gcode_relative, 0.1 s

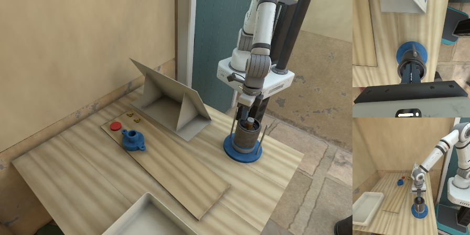R 427 351 179, 0 1 -100, -93 -37 0, 3. Base. Camera 1021 757 778, -41 -62 -67, -84 55 0

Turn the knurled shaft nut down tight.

G91 G1 X0.0 Y0.0 Z0.0 A0.0 B0.0 C0.0 S34.2
